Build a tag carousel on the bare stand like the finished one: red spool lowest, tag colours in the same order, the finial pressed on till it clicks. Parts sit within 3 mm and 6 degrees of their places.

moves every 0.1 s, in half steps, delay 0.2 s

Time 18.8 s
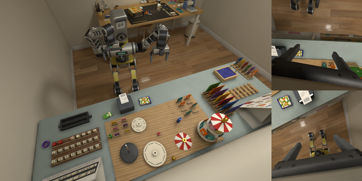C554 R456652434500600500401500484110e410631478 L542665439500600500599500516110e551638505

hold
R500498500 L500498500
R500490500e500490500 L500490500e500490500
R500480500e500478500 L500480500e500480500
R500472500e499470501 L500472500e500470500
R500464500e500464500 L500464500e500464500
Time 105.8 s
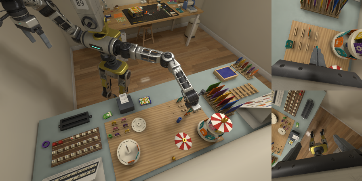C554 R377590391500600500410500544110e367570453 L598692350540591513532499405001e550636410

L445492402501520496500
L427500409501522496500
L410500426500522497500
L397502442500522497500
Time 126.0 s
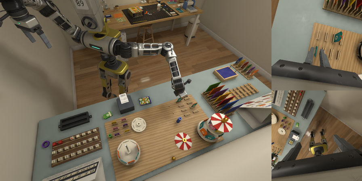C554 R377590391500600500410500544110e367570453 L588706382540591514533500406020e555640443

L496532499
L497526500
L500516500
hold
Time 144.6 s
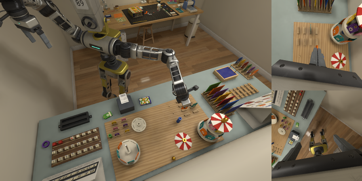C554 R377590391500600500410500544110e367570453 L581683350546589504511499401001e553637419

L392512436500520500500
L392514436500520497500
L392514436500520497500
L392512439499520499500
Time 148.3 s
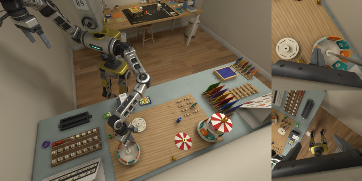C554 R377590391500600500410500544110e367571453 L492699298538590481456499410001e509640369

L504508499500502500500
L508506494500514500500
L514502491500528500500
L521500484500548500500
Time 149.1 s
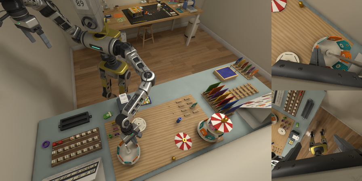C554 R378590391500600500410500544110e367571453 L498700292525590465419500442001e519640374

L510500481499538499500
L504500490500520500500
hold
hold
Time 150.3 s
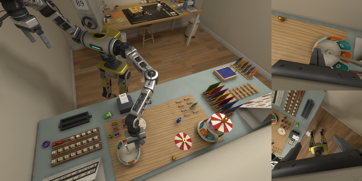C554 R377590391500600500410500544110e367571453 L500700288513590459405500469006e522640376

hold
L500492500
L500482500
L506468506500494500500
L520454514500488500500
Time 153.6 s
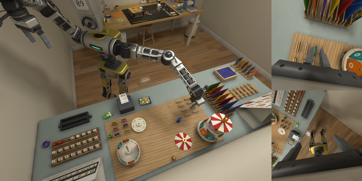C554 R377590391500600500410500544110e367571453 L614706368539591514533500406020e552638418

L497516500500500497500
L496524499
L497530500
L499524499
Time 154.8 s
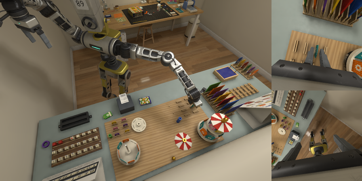C554 R377590391500600500410500544110e367571453 L613713368540590514533499406001e552639416

hold
hold
L499490499
L499474499
L494446497500506500500
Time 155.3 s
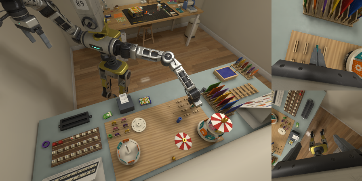C554 R377590391500600500410500544110e367571453 L613712368540590514533499406001e552639416

L486428495501510499500e509494537
L460438484501514499500
L430460468500516497500
L405482457500518497500
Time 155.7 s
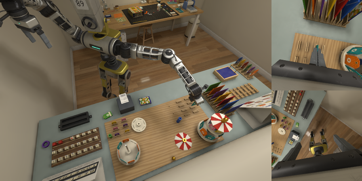C554 R377590391500600500410500544110e367571453 L610700367541590512528500404001e553638421

L392496453501518499500
L388502452501518499500e500500486
L386502451501518499500e495504476
L388502452501518499500e492502468
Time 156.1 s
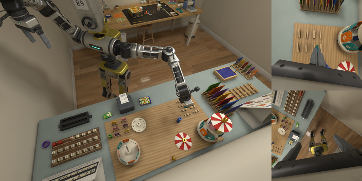C554 R377590391500600500410500544110e367571453 L586697356545589506513500401001e554636424

L389502451500518497500e490500459
L389502451500518497500e485500449
L388502449501518499500e481502442
L392500445501520499500
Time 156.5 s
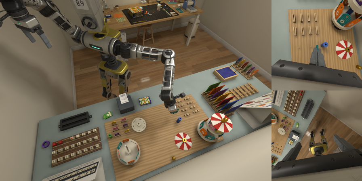C554 R377590391500600500410500544110e367570453 L562697345548588499499500400001e552636415

L396500441500520500500
L399500435499518499500
L400500431500518497500
L401500429500518497500
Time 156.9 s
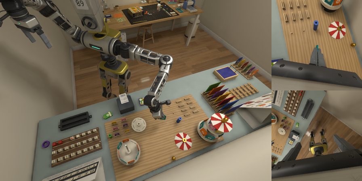C554 R377590391500600500410500544110e367570453 L541697334548588493486500401001e547637404

L401500429499518499500e440500424
L401500429499518499500e433498429
L400500428499520499500e426500433
L400502428499520499500e418500435
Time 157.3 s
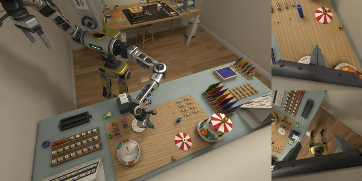C554 R378590391500600500410500544110e367570453 L517697316548586486472500404001e531637383

L403500431499518499500e413502443
L417502442499516499500
L436508454499512499500
L464512474499506499500
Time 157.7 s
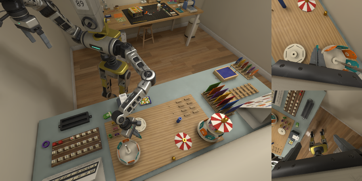C554 R377590391500600500410500544110e367570453 L496697302547586479459500409001e513638370

L486510489
L500506497
hold
L501500501500502500500
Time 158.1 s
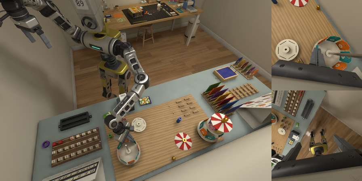C554 R377590391500600500410500544110e367570453 L491699298547585477456500410001e507639368

hold
L500500500
hold
L499502501
L499506504
L500506503
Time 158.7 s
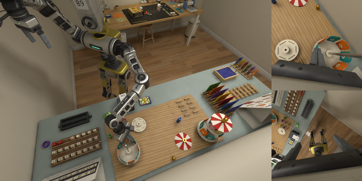C554 R377590391500600500410500544110e367570453 L491699298547585477456500410001e508639368

L501502499
L500502497
L497502497
L494502500500500503500
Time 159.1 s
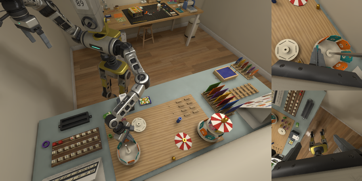C554 R377590391500600500410500544110e367570453 L491700298547585477456500410001e508640368

L496502501501500504500
L501504501506500511500
L506506497509500517500
L506506497506500511500
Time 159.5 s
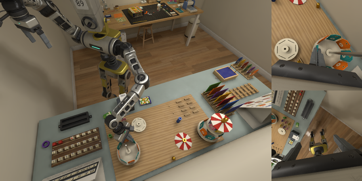C554 R377590391500600500410500544110e367570453 L491701298546586477456500410001e507640368

L503506500
hold
L500502500
hold
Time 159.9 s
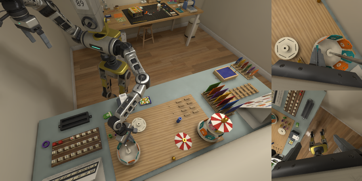C554 R377590391500600500410500544110e367570453 L492702298539590481456500410001e509640368

hold
L503504500
L503508500500498500500
L500508500500492500500
L494504503500486500500
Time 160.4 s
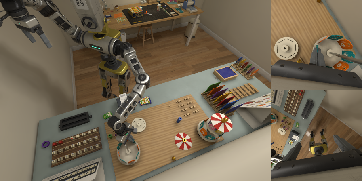C554 R377590391500600500410500544110e367570453 L492702298539590481456500410001e509641368

L494500503
hold
hold
L500500500500500500519
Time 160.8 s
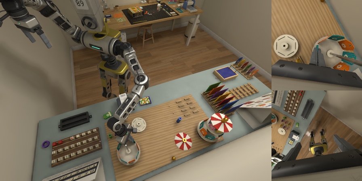C554 R377590391500600500410500544110e367570453 L491703298540590483462500407001e507641368

hold
hold
hold
L500498500
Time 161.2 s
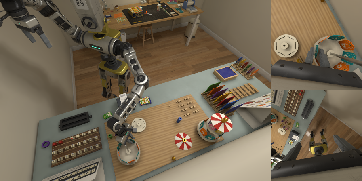C554 R377590391500600500410500544110e367570453 L491703298540590483462500407020e507641368

L500486500
L500470500500500497500
L500440500496498490500
L504414499491498480500
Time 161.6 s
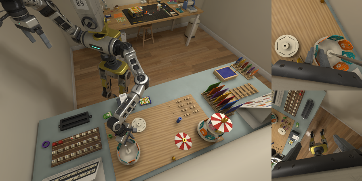C554 R377590391500600500410500544110e367570453 L491701298540590484462500407020e507641368

L528412497488498469500
L554428494485498463500
L589460492487496465500
L616486490488496469500
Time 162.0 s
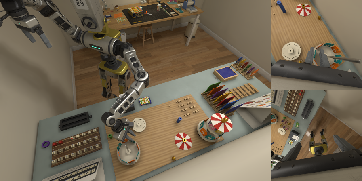C554 R377590391500600500410500544110e367570453 L495684298555580478463500407020e507635368

L626496494491496472500
L623498505491498475520e554498530
L619498527493498482500
L617500544496496487500
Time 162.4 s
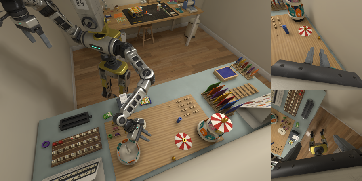C554 R377590391500600500410500544110e367571453 L523681297574562473466500406022e518634373

L610510554
L601522559499498499500
L591540567501496504500
L584554574504496510500
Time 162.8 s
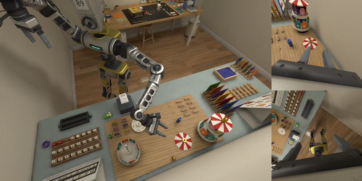C554 R378590391500600500410500544110e367571453 L545682306578557473468500405040e531635382

L580560575504498513500
L579562577504498515500
L577560575504496515500
L575556573504496513500
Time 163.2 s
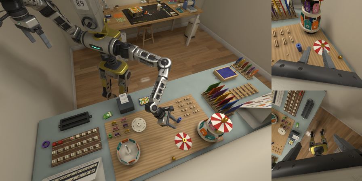C554 R377590391500600500410500544110e367571453 L563694322574563476469500405040e544638398

L557544556504498510500
L537530536502498507500
L517514517
L506504506
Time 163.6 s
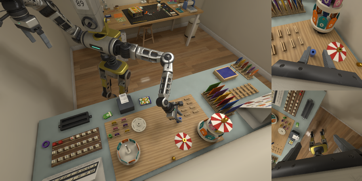C554 R378590391500600500410500544110e367571453 L577705336569570480472500404040e551638412

hold
hold
L501508499
L501516499
L501528499501500501500
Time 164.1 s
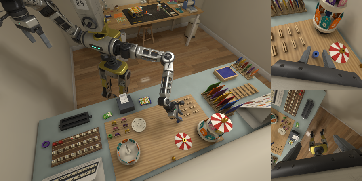C554 R377590391500600500410500544110e367571453 L579706337568570480472500404040e551638414

L501534499
L499526499
L499516499
hold
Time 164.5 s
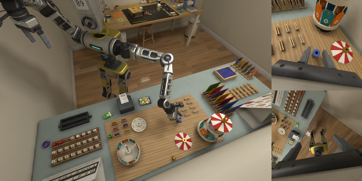C554 R377590391500600500410500544110e367571453 L579712337568571480472500404040e550638411

hold
L500500500
L500500500500500500460
hold
hold
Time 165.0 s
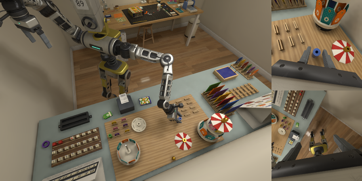C554 R377590391500600500410500544110e367571453 L579713337568571480472500404040e550638410

hold
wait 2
L497488500
L493474496500502500500
L473452485500508500500
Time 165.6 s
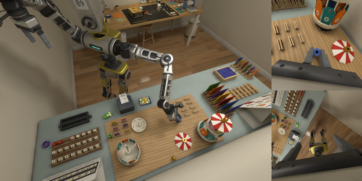C554 R377590391500600500410500544110e367571453 L579713337568571480472500404023e550638410

L449434470500516500500e503504514
L433422460500522500500e502504507
L422420452500524500500e497502492
L417422450500524500500
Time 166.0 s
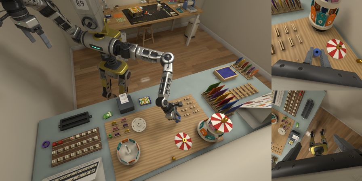C554 R377590391500600500410500544110e367571453 L571701333566571475464500407023e551638412

L416422449500526500500
L416420449500526500500
L416420449500526500500
L416420449500526500500
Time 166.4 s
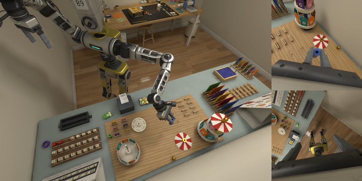C554 R377590391500600500410500544110e367570453 L555686323561571464449500414023e549638409

L417420450500526500500
L417420450500524500500
L414420450500526500500
L414422450500526500500e461472451
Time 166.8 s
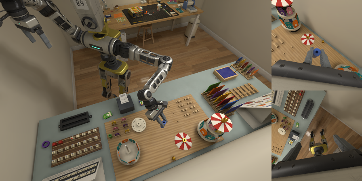C554 R377590391500600500410500544110e367570453 L537668312552571453433500426023e545636400

L413426449497526500500e455466448
L409442445497526500500
L402464443500526500500
L396484438500526500500
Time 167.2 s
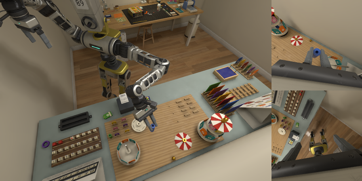C554 R377590391500600500410500544110e367570453 L518651301542571444420500440023e536630388

L394498439500526500500
L409512448499522501500
L429520459499520501500
L460522478
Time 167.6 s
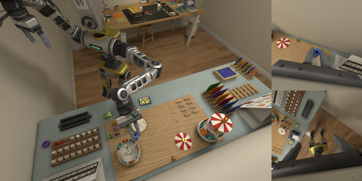C554 R377590391500600500410500544110e367570453 L496646288530571437410501457023e523625377

L486520492500506500500
hold
hold
hold
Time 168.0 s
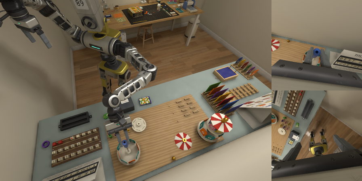C554 R377590391500600500410500544110e367570453 L485650282524571434406500466023e517626373

hold
L501502501
L500506503497500500500
L499510501
L499512501
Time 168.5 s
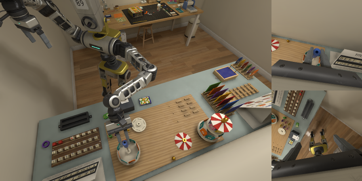C554 R377590391500600500410500544110e367570453 L486651282524571434406500466023e518627373

L500510500
L500508500
hold
hold
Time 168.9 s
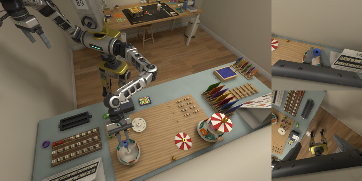C554 R377590391500600500410500544110e367570453 L485653282524570433406500467023e518628373

L500500500
hold
L500502500
L500512500
L500528500
L500558500e507510504
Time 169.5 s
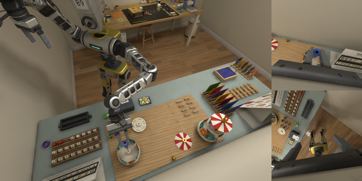C554 R377590391500600500410500544110e367570453 L485654282524570433406500467023e518628373

L500584500
L500598500
L500606500
L501608501
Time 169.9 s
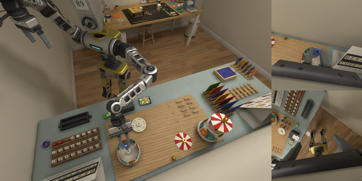C554 R377590391500600500410500544110e367571453 L485668282524570433406500466023e519631374

L500602500
L500582500
L500560500
L499534501
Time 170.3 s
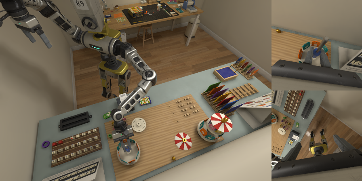C554 R377590391500600500410500544110e367571453 L485691282524571433406500466023e518638373

L500516500
hold
hold
hold
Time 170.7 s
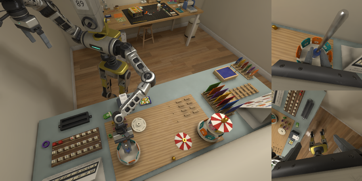C554 R377590391500600500410500544110e367571453 L485697282524570433406500467023e517641373

hold
L500504500500500500518
hold
hold
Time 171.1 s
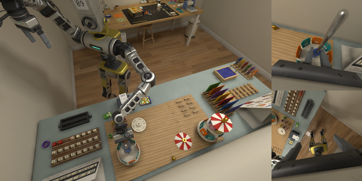C554 R377590391500600500410500544110e367571453 L485697282523570433406500467034e517641373

hold
hold
L499492507
L496484516
L498474537503500500500
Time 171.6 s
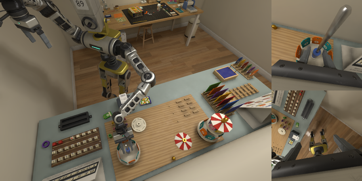C554 R377590391500600500410500544110e367571453 L485698282524570433406500467041e518641373

L502464561506500503506e539480524
L518474582510500504500e556478537
L535496596513500504500
L545532603517500505500
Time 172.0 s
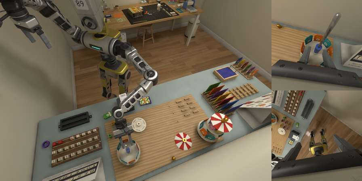C554 R377590391500600500410500544110e367570453 L485692290523572434406500467046e523639376

L548562600518500507500
L545578597518500507500
L544582596520500505500
L536568580516500504500
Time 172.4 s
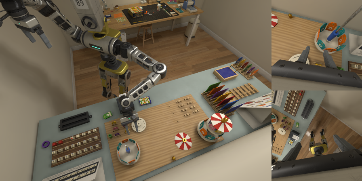C554 R377590391500600500410500544110e367570453 L494698311520579442406499467047e537638388

L528548558511498503500
L516526532507500501500
L504510513
hold
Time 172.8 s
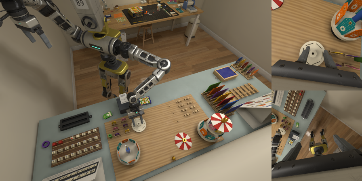C554 R378590391500600500410500544110e367570453 L501712328517586452406500466047e544638398

hold
hold
L501508499
L501516499
L500526500501498501500
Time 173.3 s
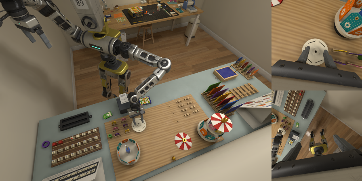C554 R377590391500600500410500544110e367570453 L502713330517586453406500467047e544638399

L500530500
L501526499
L500516500
hold
